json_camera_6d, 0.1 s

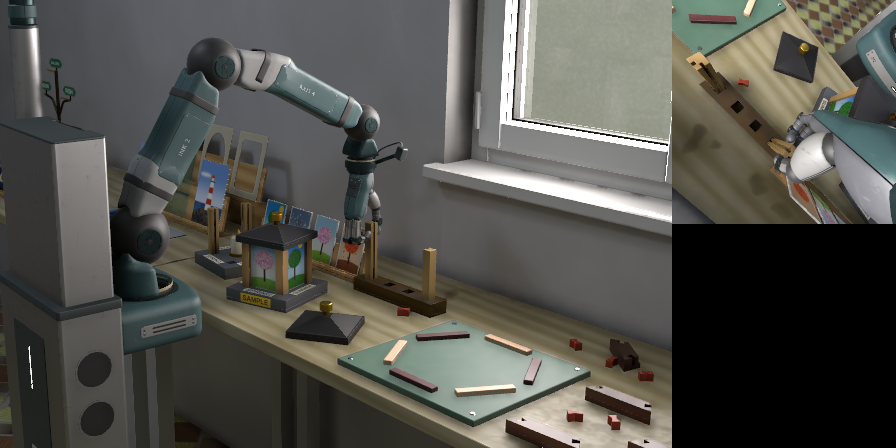R 85 15 2149, 42 66 62, -57 72 -38, 12, tips 17 47 119, 23 73 97, 5 76 103. Base. Camera 710, 1 -96 -26
{"arm": {"position": [0.085, 0.015, 2.149], "rotation": [0.701, 0.193, -0.687, -0.574, 0.725, -0.382], "gripper": 0.012, "thumb": [0.017, 0.047, 0.119], "index": [0.023, 0.073, 0.097], "middle": [0.005, 0.076, 0.103]}, "base": [0.000, 0.000, 0.000]}

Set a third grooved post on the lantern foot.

{"arm": {"position": [0.071, -0.018, 2.146], "rotation": [0.743, 0.181, -0.644, -0.538, 0.734, -0.414], "gripper": 0.000, "thumb": [0.018, 0.055, 0.116], "index": [0.023, 0.072, 0.097], "middle": [0.005, 0.074, 0.103]}, "base": [0.000, 0.000, 0.000]}
